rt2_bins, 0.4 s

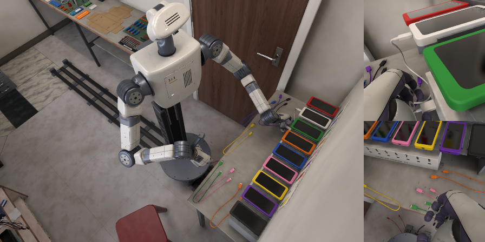R 365 -64 1025, -51 44 -74, 86 21 -46, 11, tips 17 29 107, 17 66 108, 6 43 74, -10 40 66, -22 39 60. L 487 491 823, 42 13 -90, 22 -97 -3, 12, tips 17 -28 107, 17 -67 108, 6 -44 64, -10 -43 57, -22 -41 53. Base. Camera 773 -365 2104, -49 25 -84, 59 80 -10

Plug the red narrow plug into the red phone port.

0 128 128 128 128 128 128 225 128 128 128 128 128 128 128 128 128 128 128 128 128 128 128 116 125 133 128 128 128 215 128 127 127 128 128 128 128 128 133 128 130 132 129 130 131 128 128 128
